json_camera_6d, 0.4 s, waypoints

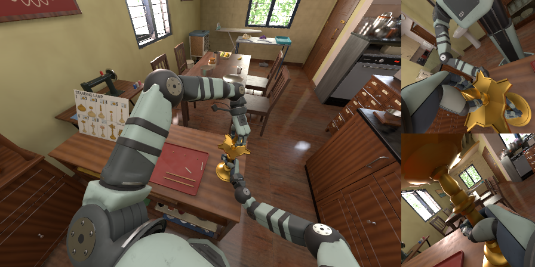R 118 122 705, -74 -47 48, 68 -55 49, 0, tips 12 40 102, 17 43 106, 4 37 103, -10 38 102. L 151 32 568, -1 69 72, -33 -68 65, 21, tips 17 -20 104, 20 -55 106, 5 -54 105, -9 -34 50. Base. Head 33 46. Camera 1548, 0 -69 -72
{"right": {"position": [0.118, 0.122, 0.705], "rotation": [-0.030, -0.690, -0.723, 0.677, -0.546, 0.493], "gripper": 0.000, "thumb": [0.012, 0.040, 0.102], "index": [0.017, 0.043, 0.106], "middle": [0.004, 0.037, 0.103], "ring": [-0.010, 0.038, 0.102]}, "left": {"position": [0.151, 0.032, 0.568], "rotation": [-0.944, 0.235, -0.232, -0.330, -0.683, 0.652], "gripper": 0.021, "thumb": [0.017, -0.020, 0.104], "index": [0.020, -0.055, 0.106], "middle": [0.005, -0.054, 0.105], "ring": [-0.009, -0.034, 0.050]}, "base": [0.000, 0.000, 0.000], "head": [0.570, 0.803]}

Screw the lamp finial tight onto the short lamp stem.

{"right": {"position": [0.119, 0.122, 0.704], "rotation": [-0.029, -0.694, -0.719, 0.675, -0.544, 0.498], "gripper": 0.000, "thumb": [0.015, 0.053, 0.095], "index": [0.016, 0.029, 0.099], "middle": [0.004, 0.035, 0.102], "ring": [-0.010, 0.038, 0.102]}, "left": {"position": [0.151, 0.032, 0.568], "rotation": [-1.000, 0.013, -0.017, -0.021, -0.721, 0.692], "gripper": 0.005, "thumb": [0.013, -0.051, 0.091], "index": [0.017, -0.037, 0.099], "middle": [0.005, -0.041, 0.099], "ring": [-0.009, -0.035, 0.048]}, "base": [0.000, 0.000, 0.000], "head": [0.569, 0.803]}
